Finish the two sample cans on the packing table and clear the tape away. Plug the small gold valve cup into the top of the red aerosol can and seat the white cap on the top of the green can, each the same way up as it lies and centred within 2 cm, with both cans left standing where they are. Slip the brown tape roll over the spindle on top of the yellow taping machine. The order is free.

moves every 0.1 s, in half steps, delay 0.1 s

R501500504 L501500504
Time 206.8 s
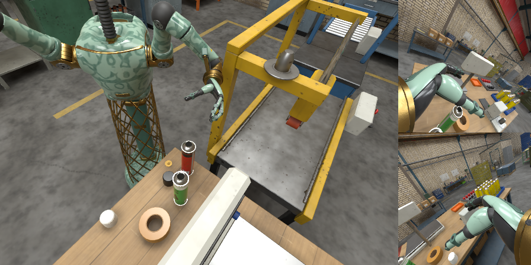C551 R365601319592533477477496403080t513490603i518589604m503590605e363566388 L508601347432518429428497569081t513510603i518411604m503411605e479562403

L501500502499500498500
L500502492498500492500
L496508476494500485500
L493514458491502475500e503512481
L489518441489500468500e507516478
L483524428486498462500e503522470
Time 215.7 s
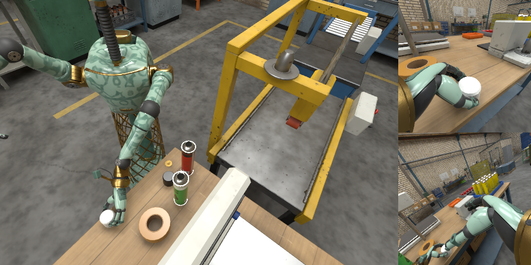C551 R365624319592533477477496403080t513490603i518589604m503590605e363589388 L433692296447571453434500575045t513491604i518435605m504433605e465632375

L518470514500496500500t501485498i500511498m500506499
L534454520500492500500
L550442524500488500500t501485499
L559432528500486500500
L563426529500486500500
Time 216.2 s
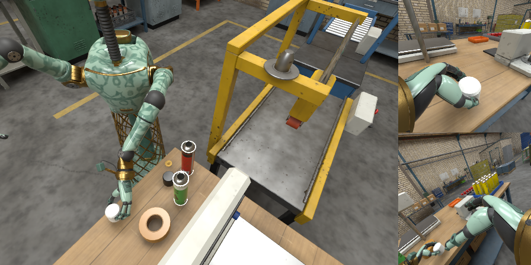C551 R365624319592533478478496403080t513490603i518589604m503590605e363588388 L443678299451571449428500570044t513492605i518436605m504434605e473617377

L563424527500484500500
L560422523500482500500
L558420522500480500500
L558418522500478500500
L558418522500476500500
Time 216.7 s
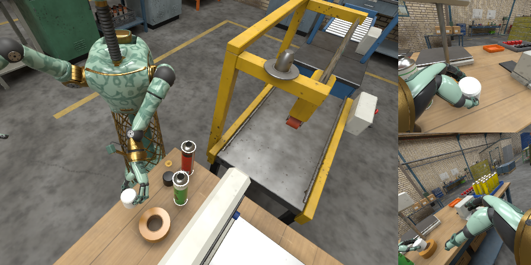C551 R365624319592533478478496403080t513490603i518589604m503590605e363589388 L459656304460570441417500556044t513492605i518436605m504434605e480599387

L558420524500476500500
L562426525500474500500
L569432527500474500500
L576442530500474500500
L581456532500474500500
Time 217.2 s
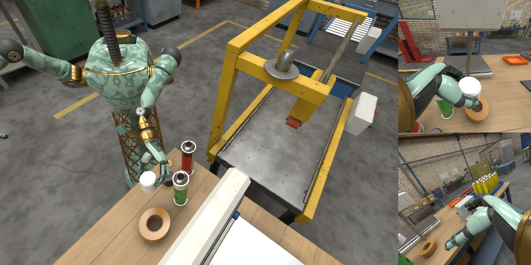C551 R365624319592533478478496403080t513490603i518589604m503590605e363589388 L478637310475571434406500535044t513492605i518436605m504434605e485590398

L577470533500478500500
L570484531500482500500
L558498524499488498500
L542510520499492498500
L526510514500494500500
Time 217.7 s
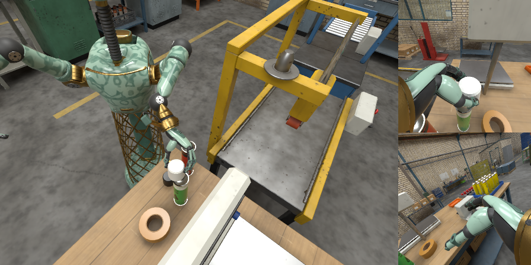C551 R365624319592533478477496403080t513490603i518589604m503590605e363589388 L495634317485571431402500521044t513492605i518436605m504434605e492588404

hold
hold
Lt502485498i499510499
hold
hold
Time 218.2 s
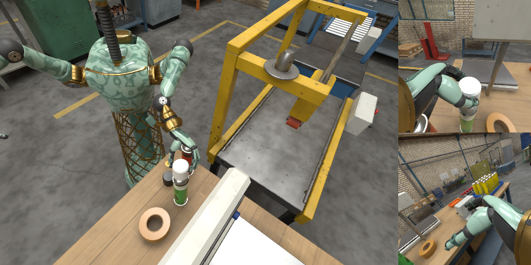C551 R365624319592533477477496403080t513490603i518589604m503590605e363589388 L496634317486571431402500520044t513491605i518435605m504434605e493588404

L500502500
hold
hold
hold
L503510503
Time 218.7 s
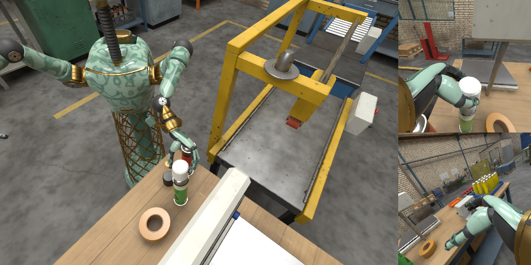C551 R365624319592533477477496403080t513490603i518589604m503590605e363589388 L496634316486571431402500520044t514491604i518435606m503434605e492588404

L504518501
L504520501
L503516503
L503514503
L501512504
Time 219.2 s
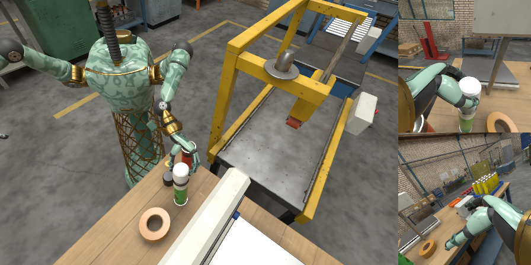C551 R365624319592533477477496403080t513490603i518589604m503590605e363589388 L497639316486571431402500520044t514491604i518435606m503434605e493589402

L501506504
hold
hold
Lt500492500i500505500m500502500
Lt500499500i500501500m500501500
Lt500502500i500499500m500499500
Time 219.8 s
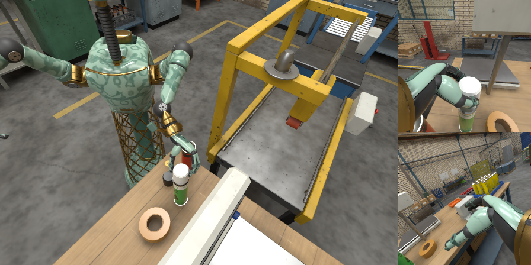C551 R365624319592533477477496403080t513490603i518589604m503590605e363589388 L497639316486571431402500520046t514493605i518435606m503433605e493590402

Lt500503500i500497500m500497500
Lt500503500i500496500m500496500
Lt500507500i500490500m500492500
Lt499506500i500490500m500491500
Lt499503500
hold
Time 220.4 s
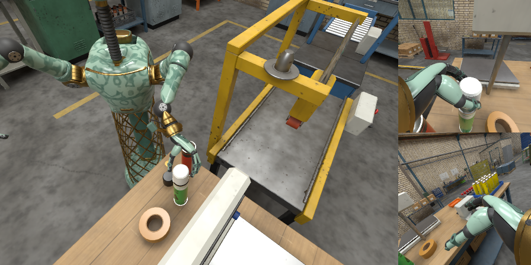C551 R365624319592533477477496403080t513490603i518589604m503590605e363589388 L497639316486571431402500520063t513500605i518424606m503424605e493590402

hold
hold
L499500504
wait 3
L501502504
hold
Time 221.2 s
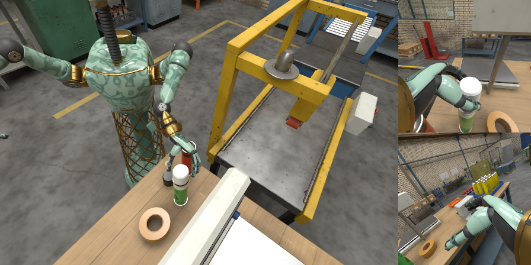C551 R365624319592533477477496403080t513490603i518589604m503590605e363589388 L496639316486571431402500520065t513500605i518422606m503422605e493589402

L499500502
L500494508
L502486516
L501480529502496499500
L495478543504492501500
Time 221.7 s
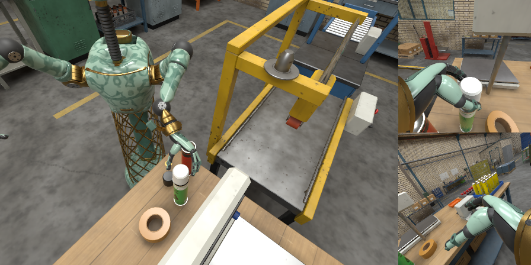C551 R365624319592533478477496403080t513490603i518589604m503590605e363589388 L496638318486571431402500519065t513500605i518422606m503422605e493588405

L477486556506486500500
L457502565510478499500
L442524563513474501500
L435544550513472501500
L438562541513472501500
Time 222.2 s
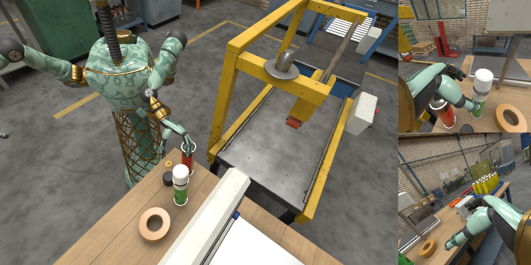C551 R365623320592533477477496403080t513490603i518589604m503590605e363589388 L487638333498576435400499501065t513500605i518422606m503422605e482583408

L448574539513476503500
L465582540513480503500
L481584546511484501500
L493580553509490502500
L505576557507494502500
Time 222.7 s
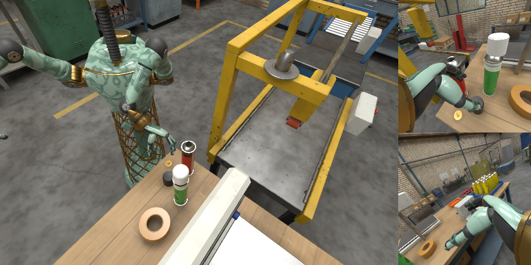C551 R365624319592533477477496403080t513490603i518589604m503590605e363589388 L477657343510582443402500483065t513500605i518422606m503422605e471587399

L510570553504496501500
L512560546504496501500
L511550534504496501500
L508542523e484522477
L506528513
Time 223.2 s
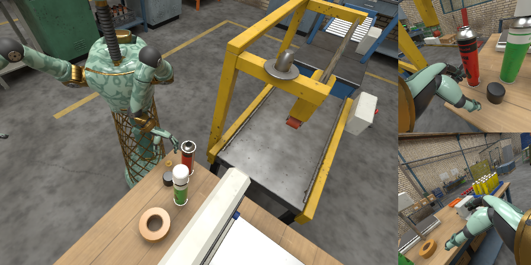C551 R365624319592533477477496403080t513490603i518589604m503590605e363589388 L479675356512584447402500478065t513500605i518422606m503422605e467592393

L504512507
hold
hold
hold
Li500499500m500501500
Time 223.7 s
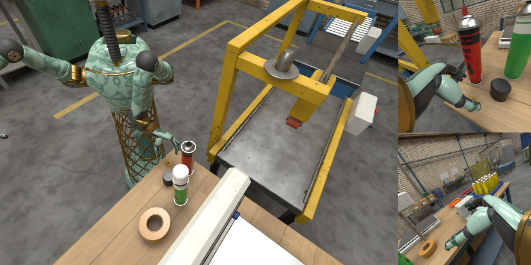C551 R365624319592533477477496403080t513490603i518589604m503590605e363589388 L479679357512585448402500478065t513500605i518422606m503422605e465594391

Lt500503500i499496500m500510499
Lt500507500i497492499m500527487
Lt500509499i496491498m501537468
Lt500508498i496493498m502529464
hold
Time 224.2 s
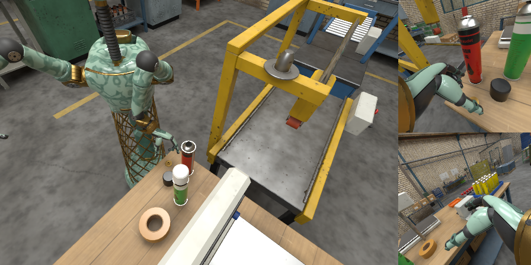C551 R365624319592533477477496403080t513490603i518589604m503590605e363589388 L479679357512585448402500478059t513508604i514412604m504460577e465594391

hold
Lt500501500m500502494
Lm500500495
hold
hold
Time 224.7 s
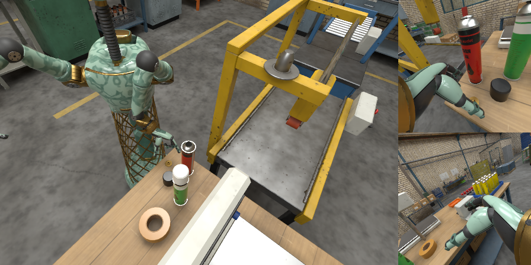C551 R365624319592533477477496403080t513490603i518589604m503590605e363589388 L479679357512585448402500478061t513511603i513411604m505464563e465594391

L502510501t500497501i500506502
L502522499t500491501i500513497
L501530498t500489496i500516490e504528474
L501532498t500489492i500513486e513534472
L504532499t500489488i500508490
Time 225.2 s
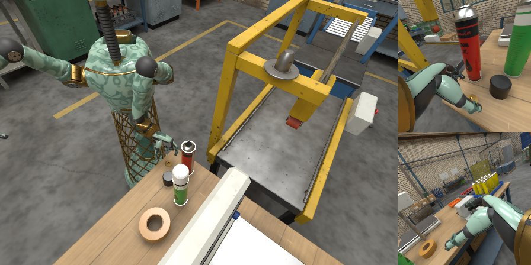C551 R365624319592533477477496403080t513490603i518589604m503590605e363589388 L479685356512585448402500478040t513499601i513429596m505463562e466599387

L504532499t500490490i500503496
L502532499500500500500t500495494i500502499
L502530499t500497497e507532480
L502526499t500500501i501503499e515530479
L504524499t500501500i500500499e514526484
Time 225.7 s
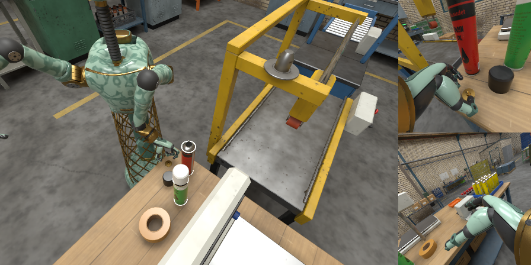C551 R365624319592533477477496403080t513490603i518589604m503590605e363589388 L480692355512585448402500478029t513490591i513433591m505463562e466605383

L504522499t500499499i500499500
L502520501
L501518502
L502516501
L502512499
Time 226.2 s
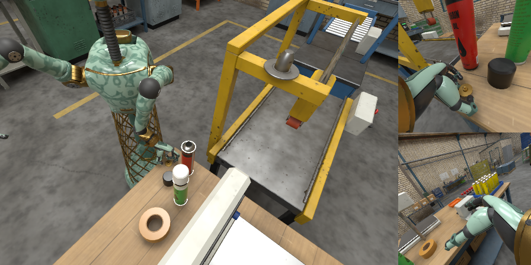C551 R365624319592533477477496403080t513490603i518589604m503590605e363589388 L480698355512585448402500478028t513489591i513433591m505463562e466611379

L502510499
hold
hold
hold
L502502508
L501504510
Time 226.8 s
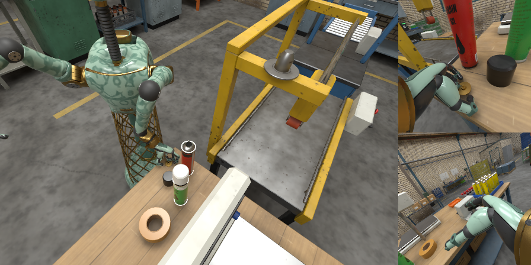C551 R365624319592533477477496403080t513490603i518589604m503590605e363589388 L480700354512585448402500478028t513489591i513433591m505463562e466613379

hold
hold
hold
L503504503
L503506503
hold
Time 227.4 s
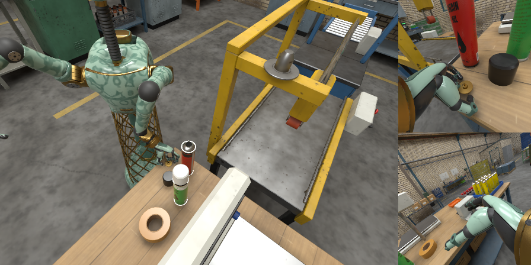C551 R365624319592533477477496403080t513490603i518589604m503590605e363589388 L480700355512585448402500478028t513489591i513433591m505463562e466614378

hold
hold
Lt500495500i500505500
hold
hold
Li501505500
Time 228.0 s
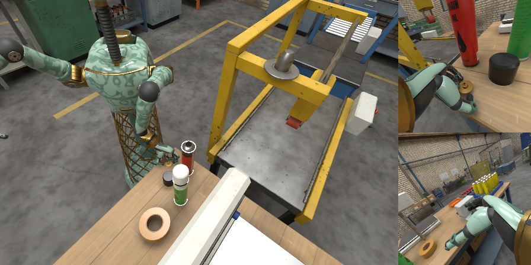C551 R365624319592533477477496403080t513490603i518589604m503590605e363589388 L480701355512585448402500478023t514485590i513437591m505463562e466614378

Lt500498500
Lt499500500i501505500
Lt499504500i500504500
Lt499501500i499500500
Lt500498500i500501500m500500499
